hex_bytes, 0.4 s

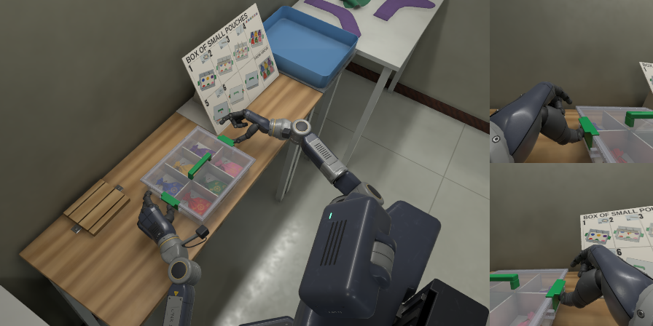R 31 998 887, -84 46 -27, -52 -59 62, 37, tips 15 11 125, 15 82 126, 6 44 74, -10 40 66, -21 39 60. L -160 998 606, -7 46 88, 77 59 -25, 36, tips 15 -11 125, 15 -82 125, 6 -43 74, -10 -40 66, -22 -39 59. Base. Camera 1086, 7 79 60, 100 -9 0

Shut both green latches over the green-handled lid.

8207D65D48008008009EF8008008008008008008008008008008008008008008008158395D18008008009E8800800800800800800800800800800800800800800800800800800
